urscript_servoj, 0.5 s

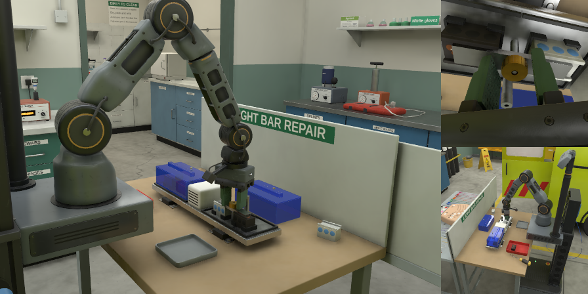R joints 11 34 120 0 26 146, 437 -73 92, 0 0 -100, -39 92 0, 36. Torso joints 581. Base. Camera -241 -951 513, 57 79 -23, 81 -58 2
servoj([0.1919, 0.5851, 2.0994, 0.0070, 0.4538, 2.5464])
rq_move(157)
set_torso([0.581])
set_base([0.000, 0.000, 0.0000])

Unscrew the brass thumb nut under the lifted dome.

servoj([0.1928, 0.5847, 2.1003, 0.0075, 0.4529, 2.4441])
rq_move(216)
set_base([0.000, 0.000, -0.0001])
